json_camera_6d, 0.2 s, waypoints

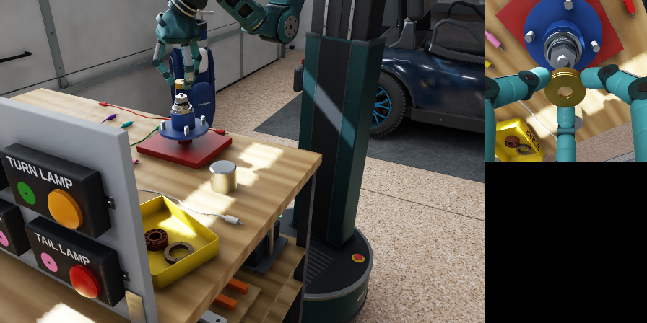R -141 -191 922, 1 87 49, 100 3 -7, 33, tips 0 -25 151, 21 12 151, -21 12 151. Base. Camera 1308, 0 -87 -49
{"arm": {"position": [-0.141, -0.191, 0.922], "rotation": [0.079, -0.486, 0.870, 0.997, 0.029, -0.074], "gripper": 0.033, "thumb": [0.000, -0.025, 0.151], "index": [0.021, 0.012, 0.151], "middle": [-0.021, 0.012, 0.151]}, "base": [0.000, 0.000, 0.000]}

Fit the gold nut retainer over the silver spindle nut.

{"arm": {"position": [-0.149, -0.189, 0.935], "rotation": [0.109, -0.484, 0.868, 0.994, 0.051, -0.097], "gripper": 0.018, "thumb": [0.000, -0.010, 0.144], "index": [0.001, 0.000, 0.140], "middle": [-0.001, 0.001, 0.140]}, "base": [0.000, 0.000, 0.000]}
